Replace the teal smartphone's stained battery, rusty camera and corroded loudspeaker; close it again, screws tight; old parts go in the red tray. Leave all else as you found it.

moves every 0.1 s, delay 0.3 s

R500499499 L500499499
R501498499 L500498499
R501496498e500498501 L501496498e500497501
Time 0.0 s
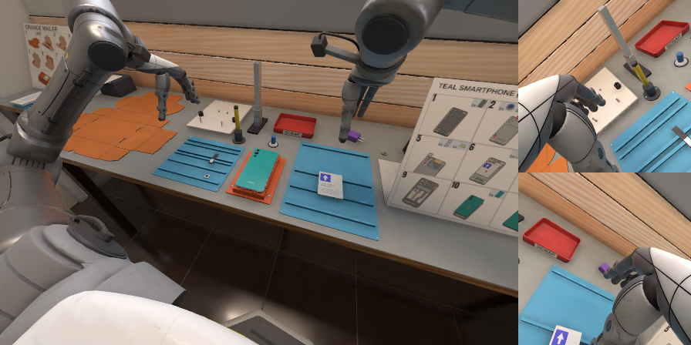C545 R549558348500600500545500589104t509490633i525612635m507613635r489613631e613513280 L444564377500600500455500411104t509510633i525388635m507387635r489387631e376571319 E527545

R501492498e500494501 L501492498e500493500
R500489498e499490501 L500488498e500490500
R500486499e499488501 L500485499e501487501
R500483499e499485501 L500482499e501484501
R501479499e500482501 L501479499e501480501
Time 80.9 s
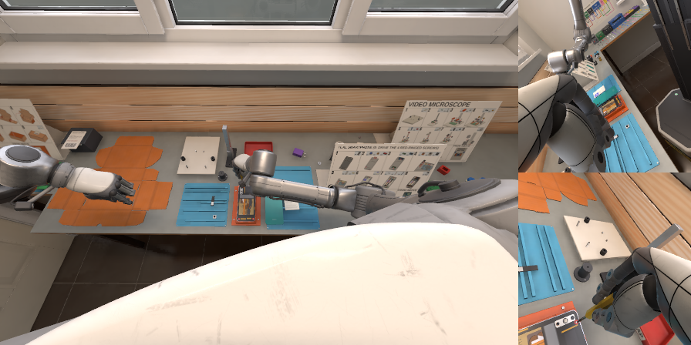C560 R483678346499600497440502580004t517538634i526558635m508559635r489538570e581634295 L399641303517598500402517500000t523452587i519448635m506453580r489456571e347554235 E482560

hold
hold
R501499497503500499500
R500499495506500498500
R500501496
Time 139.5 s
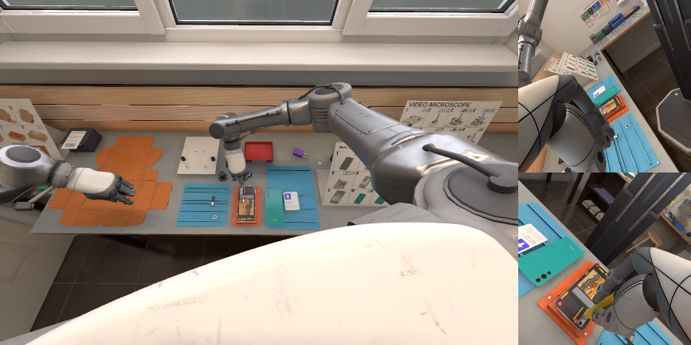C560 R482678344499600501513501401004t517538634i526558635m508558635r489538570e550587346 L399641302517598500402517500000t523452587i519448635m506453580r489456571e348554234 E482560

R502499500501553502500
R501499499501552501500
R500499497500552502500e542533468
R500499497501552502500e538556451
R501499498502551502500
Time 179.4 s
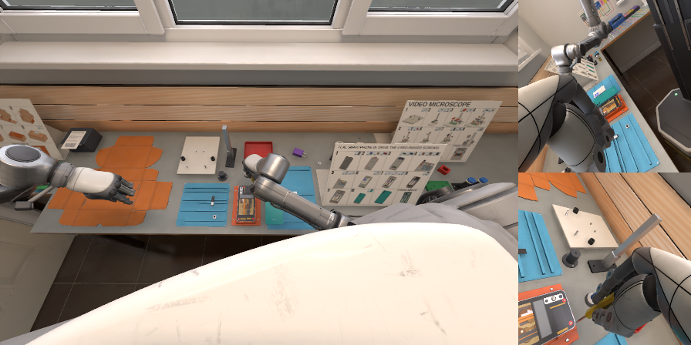C560 R494675345504600504447498585004t517538634i526559635m508558635r489538570e575643271 L399640303517598500402517500000t523452587i519448635m506453580r489456571e347554235 E482560

R502504500e500499503
R502502500500501500500
R501501499
hold
hold
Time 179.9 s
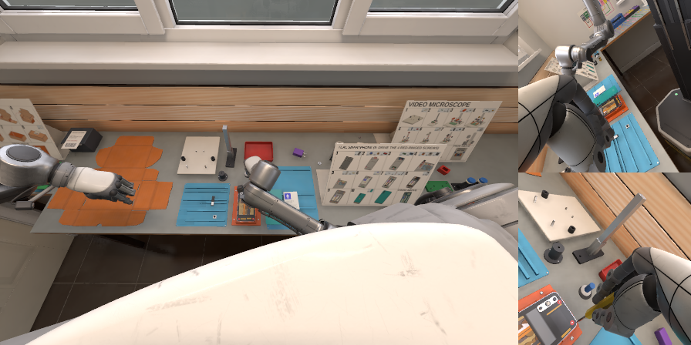C560 R494678345505600504463498593004t517538634i526559635m508558635r489538570e570644267 L399641303517598500402517500000t523452587i519448635m506453580r489456571e347554235 E482560

hold
hold
hold
R502499500
hold
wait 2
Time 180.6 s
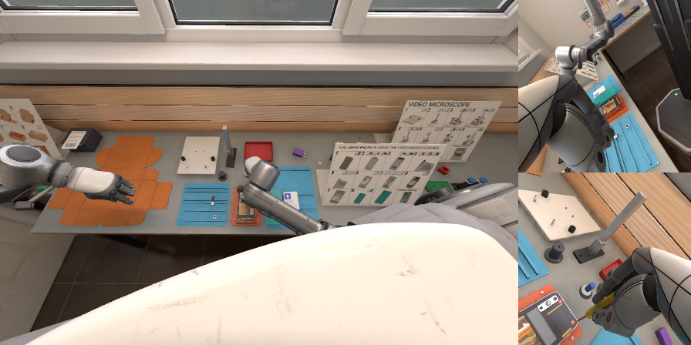C560 R494678345505600504463498593004t517538634i526559635m508558635r489538570e570644267 L399641303517598500402517500000t523452587i519448635m506453580r489456571e348554235 E482560

R501499498502500502500
R500499496504500503500
R501502496
R501504497501500501500
R501505499
R501504500
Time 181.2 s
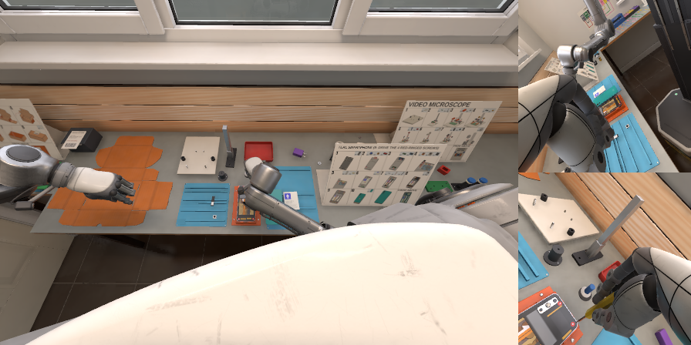C560 R494678344503600507463494593004t517538634i526559635m508558635r489538570e571644265 L399641303517598500402517500000t523452587i519448635m506453580r489456571e348554235 E482560

R501502500
hold
hold
hold
R501500499
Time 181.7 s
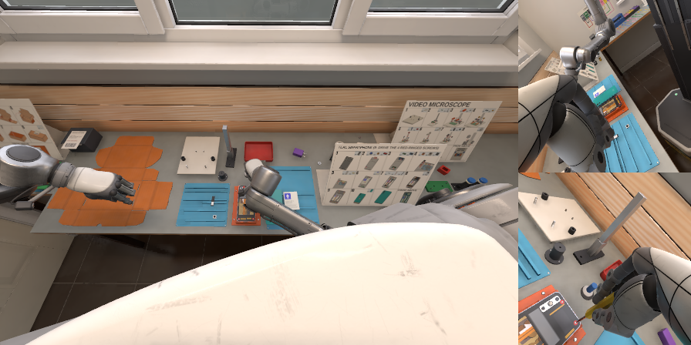C560 R494680344502600508463494593004t517538634i526559635m508558635r489538570e571644264 L399641303517598500402517500000t523452587i519448635m506453580r489456571e348554235 E482560

R501502499
R501503499
R501504499
R502504499
R502502499500498500500
R502502499500489500500
R502502500499477500500
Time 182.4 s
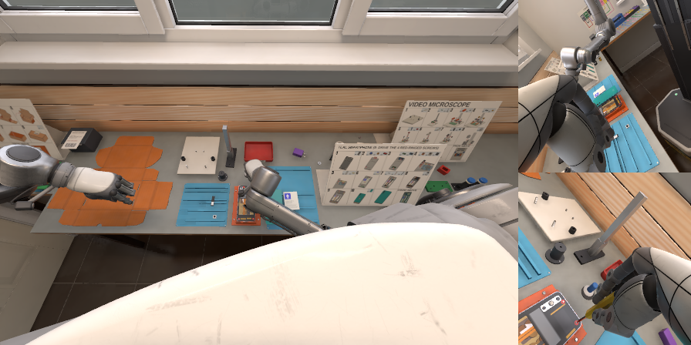C560 R493681344502600508463493592004t517538634i526558635m508558635r489538570e571644264 L399641303517598500402517500000t523452587i519448635m506453580r489456571e348554235 E482560

R502501500499462500500
R503501500499450501500
R503501500499444501500
R504501500499444501500
R504501500498447501500
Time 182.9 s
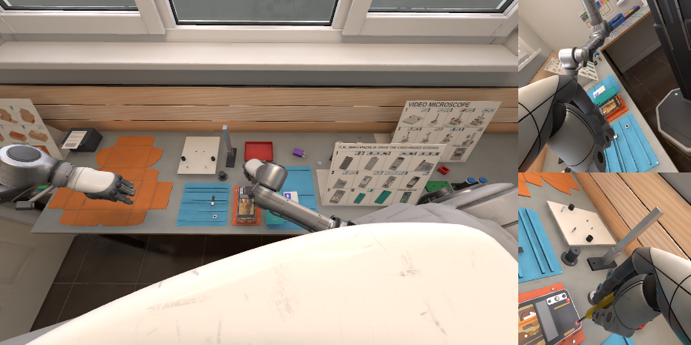C560 R493681344500600508429494570004t517538634i526559635m508558635r489538570e590636282 L399641303517598500402517500000t523452587i519448635m506453580r489456571e348554235 E482560

R504501500498451501500
R504501501498456500500
R504501501498459500500
R503500501498458499500
R502500500498455499500
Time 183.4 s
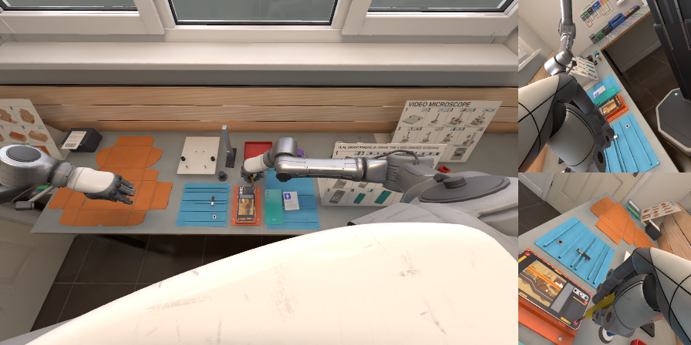C560 R493681344494600506401494491004t517538633i526559635m508558635r489538570e600610317 L399641303517598500402517500000t523452587i519448635m506453580r489456571e347554235 E482560

R500500499498450499500
R500500499498446498500
R500501499499444498500
R500501499500444498500
R500500499501444498500
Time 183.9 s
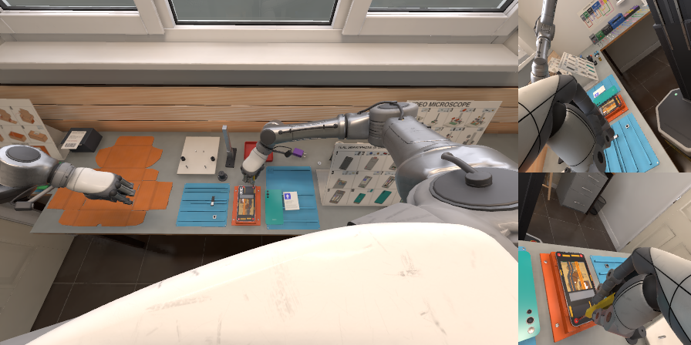C560 R494681344493600499445495417004t517538634i526558635m508558635r489538570e578593340 L399641303517598500402517500000t523452587i519448635m506453580r489456571e347554234 E482560

R500500499501443498500
R501501499501443498500
R501501499502444498500
R501501499502444499500
R501501499501445499500
